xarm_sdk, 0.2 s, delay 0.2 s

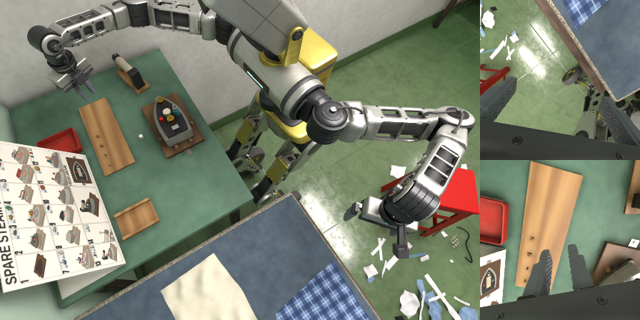R 528 -354 162, 0 0 -100, -93 -37 0, 23. L 90 479 146, 0 0 -100, 57 -82 0, 110. Base. Camera 448 413 863, -24 -36 -90, -82 58 -1
right.set_servo_cartesian([528.1, -354.1, 161.6, 180.0, 0.0, -68.2])
right.set_gripper_position(175)
left.set_servo_cartesian([89.6, 479.4, 146.0, 179.9, 0.1, 35.0])
left.set_gripper_position(850)
base.move(0.0, 0.0, 0.0)

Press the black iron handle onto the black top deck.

right.set_servo_cartesian([526.9, -356.0, 161.5, 180.0, 0.0, -68.2])
left.set_servo_cartesian([90.8, 478.6, 146.0, 180.0, 0.1, 35.0])
base.move(0.0, 0.0, -9.2)
